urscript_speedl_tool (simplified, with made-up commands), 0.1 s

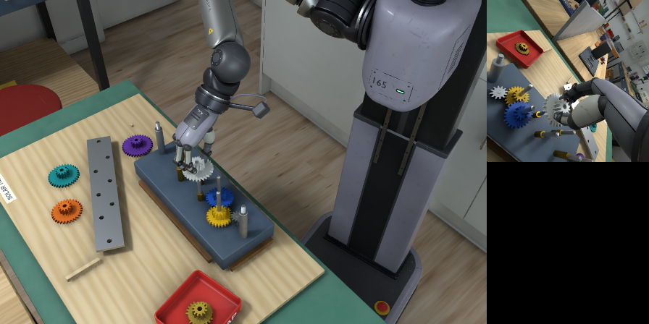R -82 706 647, 0 100 0, -74 0 -67, 18, tips 13 24 104, 21 54 105, 5 55 105, -9 36 47. Base. Camera 1730, 0 74 68, 100 -1 0

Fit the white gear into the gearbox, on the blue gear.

speedl(in_tool([0.005, 0.004, 0.017, 0.01, 0.01, 0.09]), a=5)
rq_move(246)
set_thumb([0.000, 0.000, 0.000])
set_index([0.000, 0.000, 0.000])
set_middle([0.000, 0.000, 0.000])
set_ring([0.000, 0.000, 0.000])
set_base([0.000, 0.000, 0.00])
